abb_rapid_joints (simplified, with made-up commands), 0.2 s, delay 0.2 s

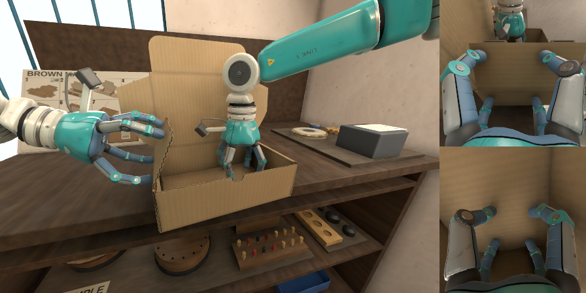R joints 93 32 -92 81 -84 72 -75, 504 -81 15, 1 -1 -100, 78 -63 1, 66, tips 0 -40 123, 39 0 123, 0 40 123, -40 0 123. L joints 42 60 -48 116 -76 28 -85, 449 96 99, 24 -90 -35, -62 -43 66, 99, tips 0 56 123, 57 0 123, 0 -56 123, -56 0 123. Torso joints 334. Base. Head -5 21. Camera 169 -7 204, 93 -8 -35, -8 -100 0
T_ROB_R: MoveAbsJ [92.9,31.8,-91.9,80.7,-84.4,72.0,-74.6], v10, fine, tool0;
T_ROB_R: g_MoveTo 66.0;
T_ROB_R: Set_thumb [0.0,-39.8,123.3];
T_ROB_R: Set_index [38.6,0.0,123.0];
T_ROB_R: Set_middle [0.0,39.6,123.3];
T_ROB_R: Set_ring [-39.6,0.0,123.1];
T_ROB_L: MoveAbsJ [42.2,59.7,-47.9,115.7,-75.7,27.9,-84.9], v10, fine, tool0;
T_ROB_L: g_MoveTo 99.4;
T_ROB_L: Set_thumb [0.0,56.4,123.0];
T_ROB_L: Set_index [56.7,0.0,122.7];
T_ROB_L: Set_middle [0.0,-56.4,123.0];
T_ROB_L: Set_ring [-56.3,0.0,123.0];
Set_torso [334.1];
Set_base [0.0,0.0,0.0];
Set_head [-4.6,20.5];

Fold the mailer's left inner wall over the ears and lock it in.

T_ROB_R: MoveAbsJ [91.5,31.6,-92.6,80.3,-85.3,70.7,-74.7], v40, fine, tool0;
T_ROB_R: g_MoveTo 66.5;
T_ROB_R: Set_thumb [0.0,-38.9,123.4];
T_ROB_R: Set_index [49.6,0.0,124.0];
T_ROB_R: Set_middle [0.0,40.6,122.3];
T_ROB_R: Set_ring [-31.2,0.0,123.0];
T_ROB_L: MoveAbsJ [43.7,58.5,-49.1,114.9,-77.0,27.9,-83.3], v30, fine, tool0;
T_ROB_L: g_MoveTo 99.2;
T_ROB_L: Set_thumb [0.0,56.4,122.7];
T_ROB_L: Set_index [55.8,0.0,123.7];
T_ROB_L: Set_middle [0.0,-56.7,123.3];
T_ROB_L: Set_ring [-56.5,0.0,122.8];
Set_base [0.1,0.0,0.0];
